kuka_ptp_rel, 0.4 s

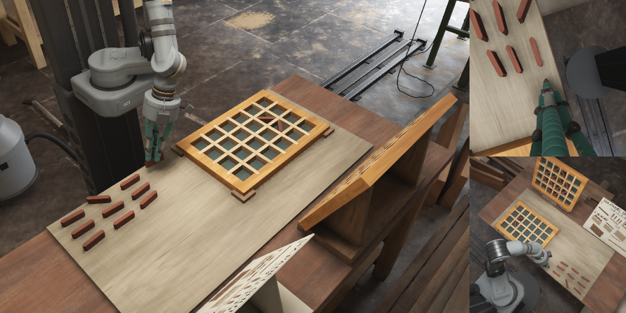R joints -56 85 15 136 -48 30 63, 360 -86 70, -2 -31 -95, -90 -40 15, 15. Torso joints 652. Base. Camera 1186 -592 963, -50 52 -69, 72 70 1

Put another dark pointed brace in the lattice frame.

PTP_REL {A1 -2.19, A2 -8.83, A3 -2.44, A4 -3.90, A5 5.19, A6 8.02, A7 -5.50}
GRIP(9.1)
